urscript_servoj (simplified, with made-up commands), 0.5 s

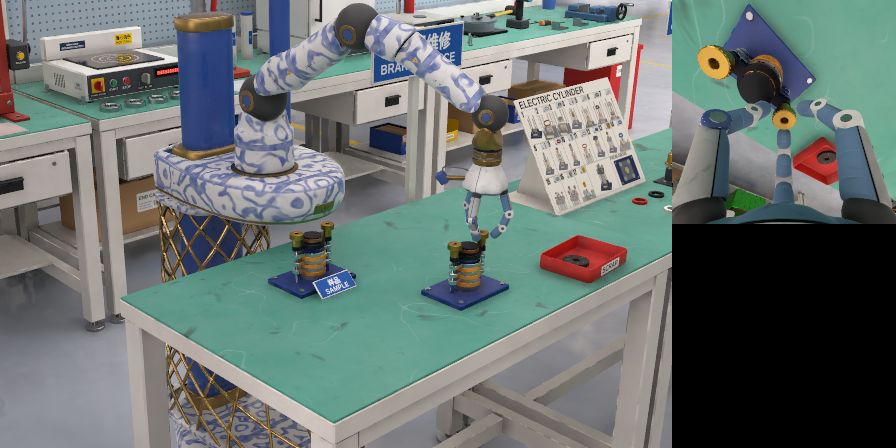R joints -4 50 18 77 -17 56 -79, 602 142 127, 0 0 -100, -24 97 0, 36, tips 0 -26 147, 23 13 147, -22 13 147. Torso joints 579. Base. Camera 1769 -1375 848, -68 64 -35, 68 73 1
servoj([-0.0701, 0.8669, 0.3116, 1.3409, -0.2894, 0.9814, -1.3760])
rq_move(191)
set_thumb([0.000, -0.026, 0.147])
set_index([0.023, 0.013, 0.147])
set_middle([-0.022, 0.013, 0.147])
set_torso([0.579])
set_base([0.000, 0.000, 0.0000])

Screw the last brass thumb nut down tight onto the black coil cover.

servoj([0.0727, 0.9220, 0.5650, 1.3393, -0.5239, 1.0313, -2.3867])
rq_move(211)
set_thumb([0.000, -0.021, 0.147])
set_index([0.018, 0.010, 0.147])
set_middle([-0.017, 0.010, 0.147])
set_base([0.000, 0.000, 0.0002])
